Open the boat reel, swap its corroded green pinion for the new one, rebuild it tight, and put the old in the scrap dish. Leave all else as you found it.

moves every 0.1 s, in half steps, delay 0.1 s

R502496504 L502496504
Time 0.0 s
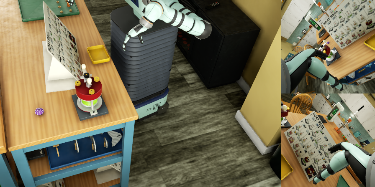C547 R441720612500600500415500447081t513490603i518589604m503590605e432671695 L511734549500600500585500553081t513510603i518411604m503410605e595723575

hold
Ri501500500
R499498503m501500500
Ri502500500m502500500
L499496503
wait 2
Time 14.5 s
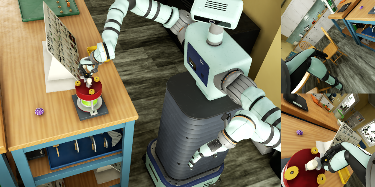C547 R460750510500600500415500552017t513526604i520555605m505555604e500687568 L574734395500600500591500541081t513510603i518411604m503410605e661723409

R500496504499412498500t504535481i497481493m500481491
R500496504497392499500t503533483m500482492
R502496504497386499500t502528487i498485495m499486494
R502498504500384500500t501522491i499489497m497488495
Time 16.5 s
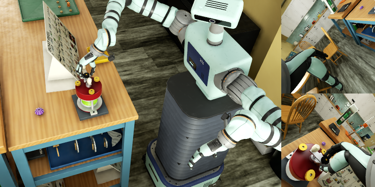C547 R460750510501600499401501488027t513520604i520559605m506559605e497692584 L574734395500600500591500541081t513510603i518411604m503410605e661723409

R501496502503598501500t500501500i500499500m500499500
R501494502503568501500t501511498i499494499m500495499
R502496504501512502500t500501500i500497500m500498500
R502498504501456502500t500506499i500496499m500497499
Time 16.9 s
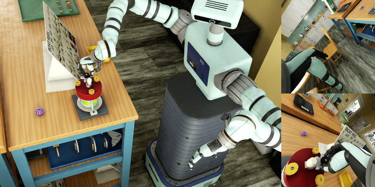C547 R460749510500600500411500547020t513524604i520556605m506557605e500688572 L574734395500600500591500541081t513510603i518411604m503410605e661723409

R501498506502416499500t502521492i499489496m499490496e486528577
R503498505499392498500t504534483i498481493m499483492
R502496504499384498500t504536480i497480492m499483492
R502496504500382500500t504535481i497479492m499483492
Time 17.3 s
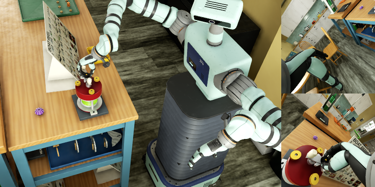C547 R460750511501600500402501481016t513527603i521555605m505554604e497696591 L574734395500600500591500541081t513510603i518411604m503410605e661723408

R501496502500382500500t504532484i497480493m500484493
R501496502499384498500t504528487i498483494m501486494
R499496503497384499500t503522491i496486496m502490496
R501496502497386499500t503515495i497491497m500493497
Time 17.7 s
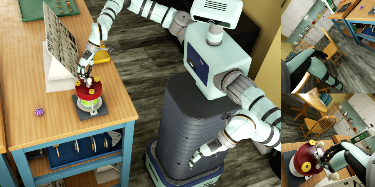C547 R459749511500600501453501412015t511527603i522555605m505555605e496707600 L574734395500600500591500541081t513510603i518411604m503410605e661723409

R503496501497404499500t501505498i500497499m499497499
R503496501497432499500t500500499i501500500m499500500
R504496503500488500500t500499500i501501500m499501500
R504498503501544502500i501502500m500502500e507476523
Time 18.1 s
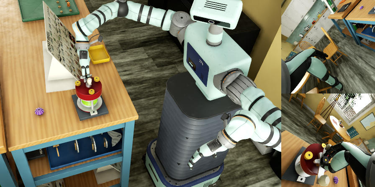C547 R459749511501600499511499401018t512524603i522556605m504555605e494713595 L574734395500600500591500541081t513510603i518411604m503410605e661723409

R504498503501584502500t500499500i501503500m500503500
R504496503500608500500t501498500i500503500m500504500
R504496503500614500500i500501500
R503498501500616500500
